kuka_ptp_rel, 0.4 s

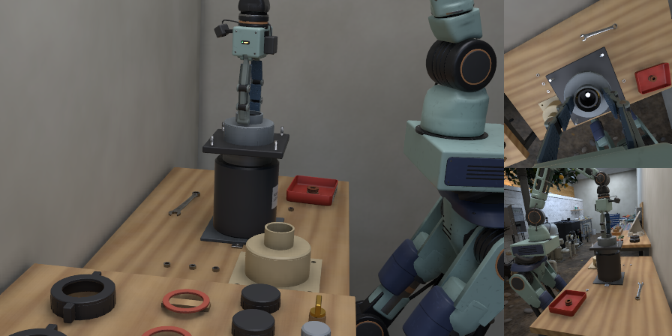R joints -16 18 -28 111 10 53 3, 459 -58 279, 0 0 -100, -34 -94 0, 67. Torso joints 354. Camera 507 1360 571, -4 -96 -28, -100 3 4

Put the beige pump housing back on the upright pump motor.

PTP_REL {A1 -0.27, A2 -0.87, A3 -0.21, A4 -0.52, A5 -0.57, A6 1.25, A7 0.48}
GRIP(72.4)
